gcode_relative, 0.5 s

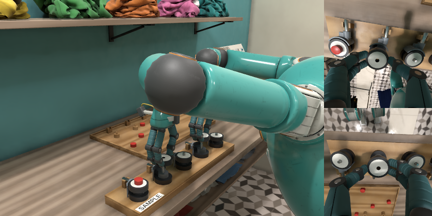R 349 60 100, 0 2 -100, 8 100 2, 40, tips 0 -29 145, 12 28 146, -12 28 146. L 383 259 98, 0 2 -100, -7 -100 -2, 40, tips 0 29 145, 12 -28 146, -12 -28 147. Base. Camera 33 912 468, 46 -84 -30, -88 -48 1

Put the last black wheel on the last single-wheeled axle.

T1 G91 G1 X-0.2 Y1.0 Z-12.8 A0.2 B0.5 C0.0 S25.0
T2 G91 G1 X0.5 Y0.5 Z-11.9 A0.0 B0.0 C0.0 S25.0
